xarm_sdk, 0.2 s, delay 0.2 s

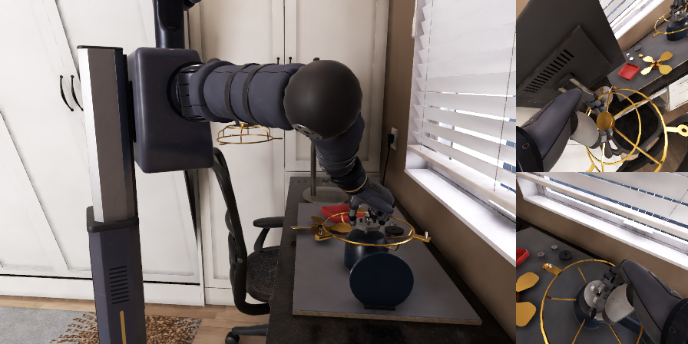R 463 -295 136, 16 38 -91, 92 -40 0, 36, tips 15 11 125, 15 80 125, 6 45 63, -10 43 56, -22 42 51. L 405 322 325, 0 0 -100, -87 49 1, 33, tips 15 -24 124, 23 -71 126, 7 -72 125, -10 -43 56, -22 -42 51. Base. Camera -117 -932 454, 41 88 -23, 91 -42 -2
right.set_servo_cartesian([463.4, -295.1, 135.8, -179.8, -24.2, 66.3])
right.set_gripper_position(323)
right.move_thumb(14.9, 10.7, 124.5)
right.move_index(14.7, 79.8, 125.4)
right.move_middle(6.5, 44.6, 62.6)
right.move_ring(-10.4, 42.7, 55.9)
right.move_little(-21.9, 41.5, 50.9)
left.set_servo_cartesian([404.5, 321.6, 325.4, 179.7, 0.1, -119.5])
left.set_gripper_position(292)
left.move_thumb(15.2, -23.6, 124.3)
left.move_index(22.7, -71.4, 125.6)
left.move_middle(6.7, -71.9, 125.2)
left.move_ring(-9.9, -43.2, 55.9)
left.move_little(-21.8, -41.7, 51.1)
base.move(0.0, 0.0, 0.0)

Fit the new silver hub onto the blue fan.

right.set_servo_cartesian([462.9, -295.9, 132.9, -179.9, -23.9, 66.5])
right.set_gripper_position(189)
right.move_thumb(15.9, 29.6, 122.4)
right.move_index(16.9, 62.5, 123.5)
right.move_middle(6.5, 44.6, 62.5)
right.move_ring(-10.7, 43.0, 55.8)
right.move_little(-21.4, 41.5, 50.8)
left.set_servo_cartesian([404.2, 321.2, 326.0, 179.7, 0.1, -119.5])
left.set_gripper_position(161)
left.move_thumb(17.2, -43.1, 119.3)
left.move_index(23.7, -61.7, 123.5)
left.move_middle(4.7, -61.7, 121.2)
left.move_ring(-10.0, -43.4, 55.7)
left.move_little(-21.4, -41.7, 51.1)
